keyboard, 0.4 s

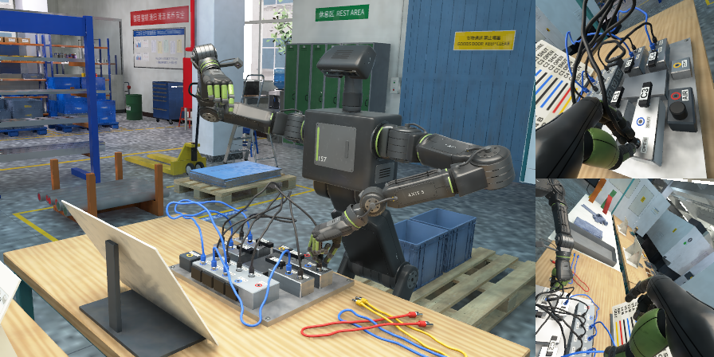R -119 139 1438, 11 97 -23, 39 -26 -88, 49, tips 15 3 124, 15 90 125, 6 44 74, -10 40 66, -21 39 59. L 168 517 1270, -7 99 11, 98 9 -18, 4, tips 15 -38 124, 24 -57 126, 6 -55 124, -10 -40 66, -22 -39 59. Base. Camera 612, 1 23 97, 100 -3 0

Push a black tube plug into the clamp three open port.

R> a1 L> z29 thumb 0 8 0 index 0 -13 -1 middle -1 -11 -1
